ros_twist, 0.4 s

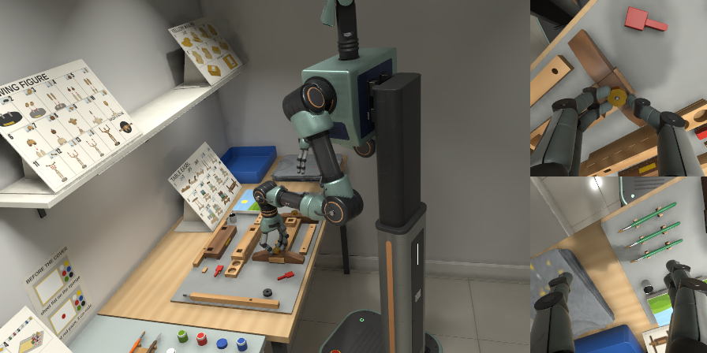R 434 -238 162, 0 0 -100, 0 100 0, 126, tips 0 -75 146, 12 74 147, -12 74 147. L 261 260 64, 0 0 -100, 31 95 0, 19, tips 0 18 146, 12 -19 147, -12 -16 146. Base. Camera -673 1231 992, 63 -65 -42, -76 -63 -15

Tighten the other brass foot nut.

right_twist: {linear: {x: 0.000, y: 0.000, z: 0.000}, angular: {x: 0.00, y: 0.00, z: 0.00}}
right_gripper: {position: 0.126}
right_thumb: {thumb_x: 0.000, thumb_y: 0.000, thumb_z: 0.000}
right_index: {index_x: 0.000, index_y: 0.000, index_z: 0.000}
right_middle: {middle_x: 0.000, middle_y: 0.000, middle_z: 0.000}
left_twist: {linear: {x: 0.001, y: -0.001, z: 0.001}, angular: {x: -0.01, y: 0.00, z: -0.93}}
left_gripper: {position: 0.004}
left_thumb: {thumb_x: 0.000, thumb_y: 0.004, thumb_z: 0.002}
left_index: {index_x: 0.000, index_y: -0.004, index_z: 0.001}
left_middle: {middle_x: 0.000, middle_y: -0.003, middle_z: 0.001}
cmd_vel: {linear: {x: 0.000, y: 0.000}, angular: {z: 0.000}}
